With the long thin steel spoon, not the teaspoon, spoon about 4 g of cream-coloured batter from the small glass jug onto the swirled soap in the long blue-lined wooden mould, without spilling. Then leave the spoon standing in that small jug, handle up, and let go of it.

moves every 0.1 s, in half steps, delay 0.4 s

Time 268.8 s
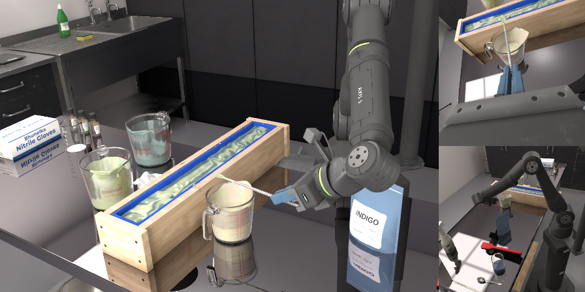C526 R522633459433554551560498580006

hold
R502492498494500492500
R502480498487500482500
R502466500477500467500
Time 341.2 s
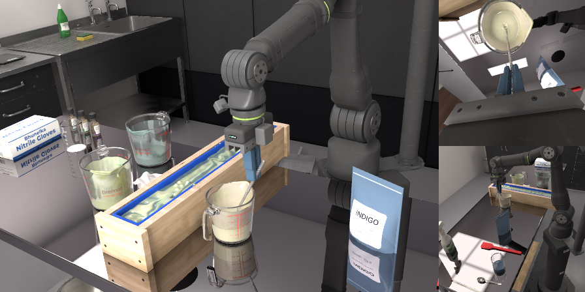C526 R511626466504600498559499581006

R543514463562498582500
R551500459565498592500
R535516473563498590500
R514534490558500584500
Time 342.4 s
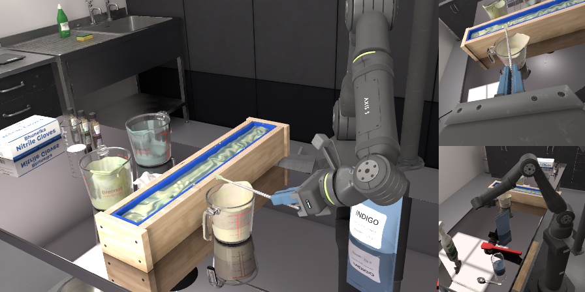C526 R522632458428544554560500580006

hold
hold
hold
hold
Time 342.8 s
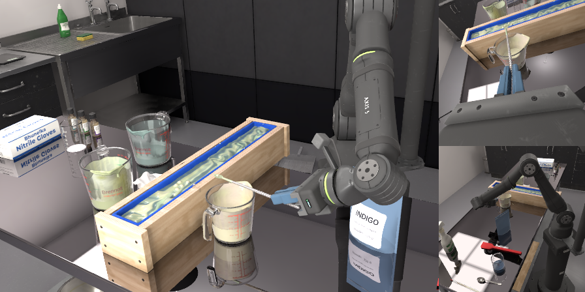C526 R522632458428544554560500580006

hold
hold
hold
hold
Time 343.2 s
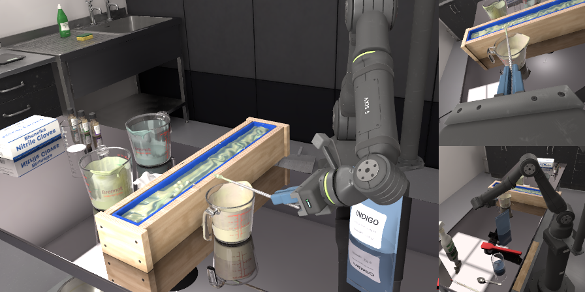C526 R522632458428544554560500580006

R502492500494500492500
R502482498487500482500
R500466500477500469500
R498458502469500459500
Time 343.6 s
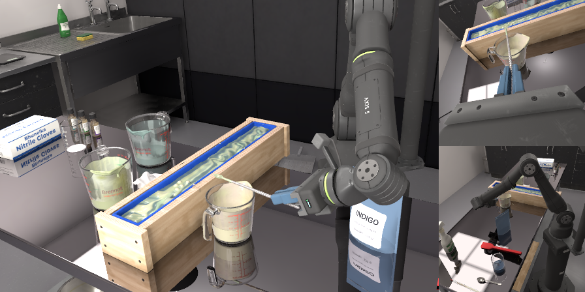C526 R522632458428544554560500580006

R494452506463500451500
R488454510463500449500
R480462515463500451500
R473472519461500451500
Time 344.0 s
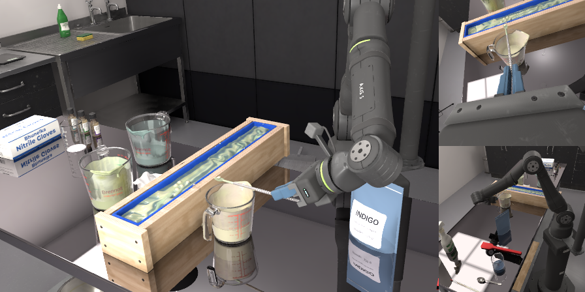C526 R522629458435557549560499580006

R469488523461500449500
R467506523463500449500
R471528521469500457500
R477544517475500467500
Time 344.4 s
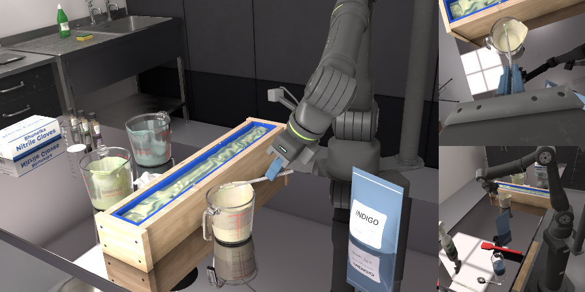C526 R519619460462588529559499580006

R488544508487500482500
R494536504494500492500
R500522500
R502510500504500506500
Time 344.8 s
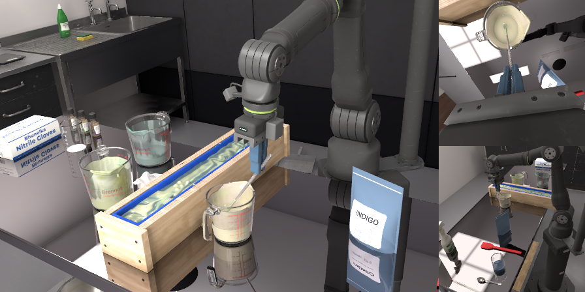C526 R513620465497600504559499581006

R512518490525500533500
R525526479546500559500
R541516463560500580500
R547500461564500588500
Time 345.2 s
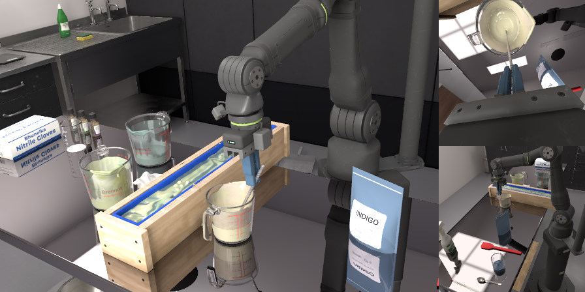C526 R511628466506600496559500581006

R537516471565498594500
R516534488562498586500
R508514496537500553500
R508482496511500518500
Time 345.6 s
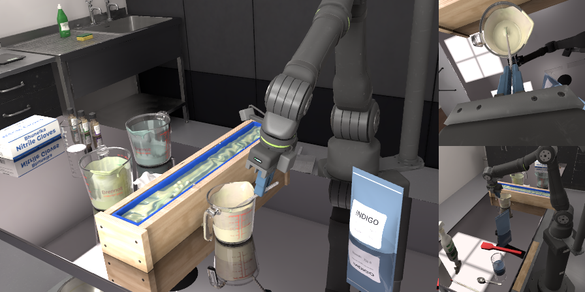C526 R516632462470592525560498580006

R506478498
hold
hold
hold
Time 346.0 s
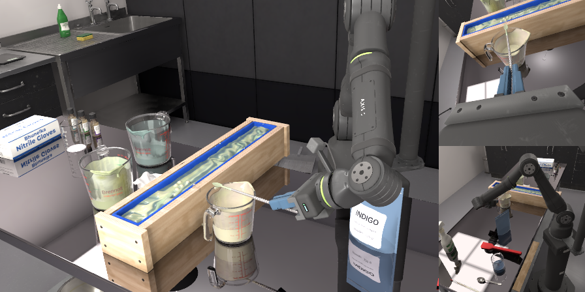C526 R521635458429546553560500580006

hold
hold
hold
hold
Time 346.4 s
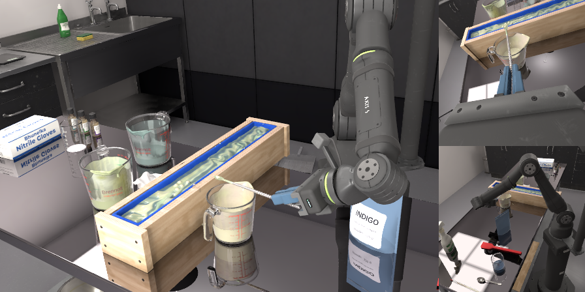C526 R522632458428545553560500580006

hold
hold
hold
hold
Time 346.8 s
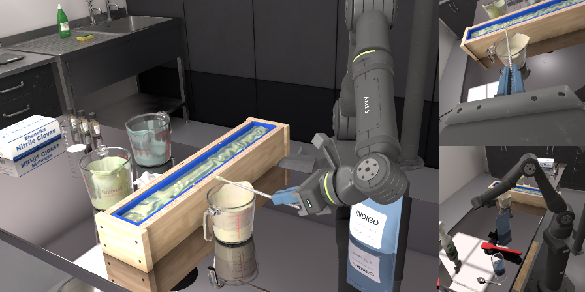C526 R522632458428545553560500580006

hold
hold
hold
hold
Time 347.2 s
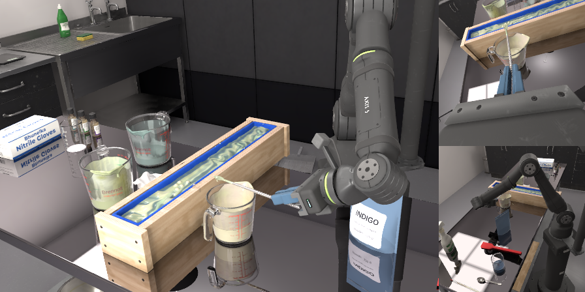C526 R522632458428545553560500580006

hold
hold
hold
hold
